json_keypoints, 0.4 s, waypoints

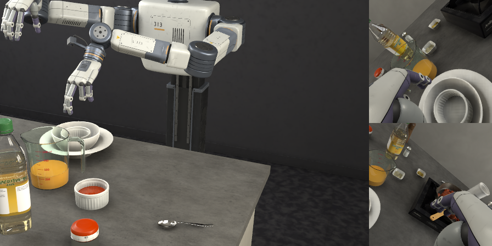R 590 -306 350, 0 0 -100, 100 0 0, 96, tips 15 -12 123, 21 106 124, 4 106 125, -13 107 122, -28 104 102. L 622 -109 156, 0 0 -100, -99 10 0, 96, tips 15 12 123, 24 -105 124, 6 -106 126, -10 -41 65, -21 -39 59. Camera 1909 667 714, -88 -29 -38, -33 94 4
{"right": {"points": [590.5, -305.9, 469.7, 532.5, -305.8, 349.7, 648.5, -305.8, 349.7], "thumb": [14.9, -12.0, 123.1], "index": [21.1, 105.6, 124.2], "middle": [3.9, 106.3, 125.3], "ring": [-12.6, 106.7, 121.6], "little": [-28.1, 104.3, 102.2]}, "left": {"points": [622.3, -109.1, 275.6, 564.8, -103.0, 155.5, 680.2, -114.9, 155.7], "thumb": [15.0, 12.1, 123.0], "index": [24.2, -105.4, 124.4], "middle": [6.5, -105.9, 125.6], "ring": [-10.3, -41.0, 65.1], "little": [-21.4, -38.6, 58.8]}}

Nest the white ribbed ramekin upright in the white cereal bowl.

{"right": {"points": [590.2, -305.2, 469.8, 532.2, -305.2, 349.8, 648.2, -305.2, 349.8]}, "left": {"points": [568.7, -103.3, 320.1, 510.9, -97.0, 200.2, 626.2, -109.0, 200.0], "thumb": [14.9, 12.2, 122.9], "index": [24.1, -105.9, 124.3], "middle": [6.5, -106.2, 125.5], "ring": [-10.3, -40.0, 66.1], "little": [-21.1, -38.7, 58.8]}}
